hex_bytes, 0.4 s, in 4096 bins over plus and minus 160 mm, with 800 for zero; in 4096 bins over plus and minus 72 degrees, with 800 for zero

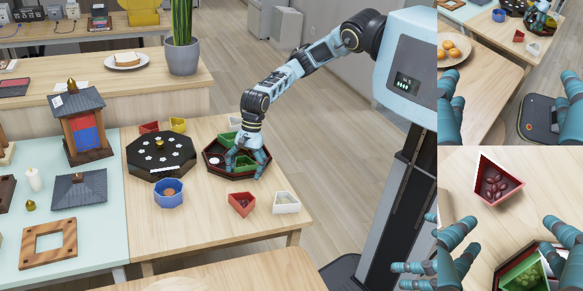R 81 725 905, -12 95 -28, -92 -1 38, 75, tips 19 -45 131, 19 45 131, -19 45 132, -19 -46 131. L 350 515 422, -54 54 65, 69 -15 70, 112, tips 19 66 131, 19 -66 131, -19 -66 131, -19 66 131. Base. Camera 1611, 0 57 82, 100 0 0

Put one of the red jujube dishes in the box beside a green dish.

A777318A98966EE48F544800800800800800800800800800800800800800800800800800800000800800800800800800800800800800800800800800800
